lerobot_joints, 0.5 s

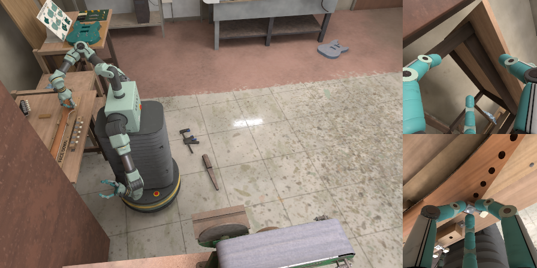R joints 127 36 -126 110 -90 86 9, 451 -206 918, -3 -4 -100, -90 -43 4, 20, tips 0 -17 146, 16 9 147, -16 9 147. L joints -15 34 -59 62 -72 -139 26, 225 320 629, 82 -1 57, -56 -6 82, 104, tips 0 60 146, 52 -30 147, -52 -30 147. Torso joints 244. Base. Camera -398 1419 2339, -4 -66 -75, -100 9 -3
{"right_j1.pos": 126.6, "right_j2.pos": 36.3, "right_j3.pos": -126.4, "right_j4.pos": 110.1, "right_j5.pos": -90.4, "right_j6.pos": 86.0, "right_j7.pos": 9.4, "right_grip.pos": 14, "right_thumb_x.pos": 0.0, "right_thumb_y.pos": -16.5, "right_thumb_z.pos": 146.1, "right_index_x.pos": 16.3, "right_index_y.pos": 8.8, "right_index_z.pos": 146.6, "right_middle_x.pos": -16.3, "right_middle_y.pos": 9.4, "right_middle_z.pos": 147.2, "left_j1.pos": -14.5, "left_j2.pos": 34.2, "left_j3.pos": -59.3, "left_j4.pos": 62.3, "left_j5.pos": -72.4, "left_j6.pos": -138.8, "left_j7.pos": 26.4, "left_grip.pos": 73, "left_thumb_x.pos": 0.0, "left_thumb_y.pos": 60.0, "left_thumb_z.pos": 146.5, "left_index_x.pos": 51.9, "left_index_y.pos": -30.0, "left_index_z.pos": 146.6, "left_middle_x.pos": -51.7, "left_middle_y.pos": -29.9, "left_middle_z.pos": 146.6, "t1.pos": 244.4, "forward.pos": 0.0, "left.pos": 0.0, "turn_left.pos": 0.0}

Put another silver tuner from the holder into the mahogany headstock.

{"right_j1.pos": 126.6, "right_j2.pos": 36.3, "right_j3.pos": -126.4, "right_j4.pos": 110.1, "right_j5.pos": -90.4, "right_j6.pos": 86.0, "right_j7.pos": 9.4, "right_grip.pos": 23, "right_thumb_x.pos": 0.0, "right_thumb_y.pos": -23.7, "right_thumb_z.pos": 146.6, "right_index_x.pos": 21.3, "right_index_y.pos": 11.8, "right_index_z.pos": 146.6, "right_middle_x.pos": -21.3, "right_middle_y.pos": 12.4, "right_middle_z.pos": 147.2, "left_j1.pos": -14.5, "left_j2.pos": 34.2, "left_j3.pos": -59.3, "left_j4.pos": 62.3, "left_j5.pos": -72.4, "left_j6.pos": -138.7, "left_j7.pos": 26.4, "left_grip.pos": 74, "left_thumb_x.pos": 0.0, "left_thumb_y.pos": 59.8, "left_thumb_z.pos": 146.5, "left_index_x.pos": 52.2, "left_index_y.pos": -30.1, "left_index_z.pos": 146.6, "left_middle_x.pos": -52.0, "left_middle_y.pos": -30.0, "left_middle_z.pos": 146.6, "t1.pos": 244.4, "forward.pos": 0.1, "left.pos": 0.0, "turn_left.pos": 0.0}
